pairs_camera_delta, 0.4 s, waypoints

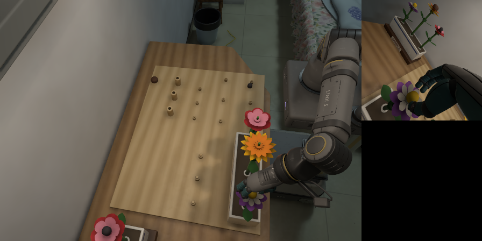R 183 179 636, 6 51 86, -99 10 1, 27, tips 13 20 104, 20 59 105, 6 59 105. Base. Camera 878, -7 -53 -85

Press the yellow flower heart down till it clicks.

position x=+0 y=-4 z=-5 rotation rx=-1.2 ry=+0.8 rz=-0.4 grip=-3 thumb thumb_x=+0 thumb_y=+2 thumb_z=+0 index index_x=+0 index_y=-3 index_z=+0 middle middle_x=+0 middle_y=-3 middle_z=+0 | base forward=+0 left=+0 turn_left=+0.0
